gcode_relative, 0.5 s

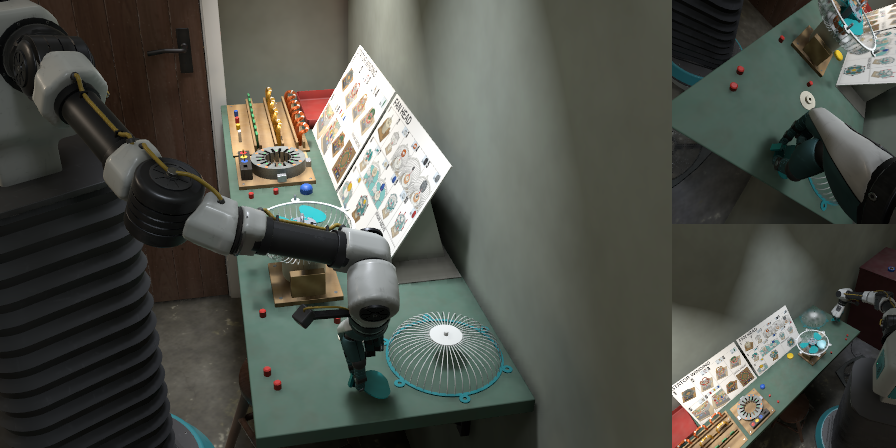R 250 -649 50, -6 -21 -98, 45 87 -21, 8, tips 15 31 124, 15 63 125, 7 45 63, -10 43 56, -22 42 51. Base. Camera -338 -1302 848, 55 67 -50, 77 -64 -1

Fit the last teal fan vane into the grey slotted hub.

G91 G1 X0.5 Y0.1 Z5.0 A0.0 B0.0 C0.0 S0.0
M100 (base) -0.3 0.4 0.0
